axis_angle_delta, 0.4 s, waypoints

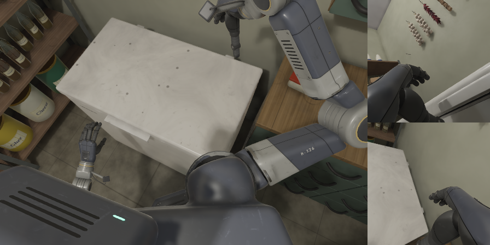R 422 -363 1324, 0 0 -100, 100 0 0, 96, tips 15 -12 123, 21 106 124, 4 106 125, -13 107 122, -28 104 102. L 512 154 853, 80 -46 -38, -33 18 -93, 86, tips 15 4 124, 21 -97 125, 4 -98 125, -12 -98 122, -28 -98 106. Camera 37 -165 1774, 40 -4 -92, -30 -95 -9

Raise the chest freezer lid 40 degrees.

right position: 0.0 0.0 0.0; rotation: -0.45 -0.89 -0.06 0.1
left position: 2.8 -6.5 -2.8; gripper: 8.6; thumb: 0.0 0.0 0.0; index: 0.0 0.0 0.0; middle: 0.0 0.0 0.0; ring: 0.0 0.0 0.0; little: 0.0 0.0 0.0
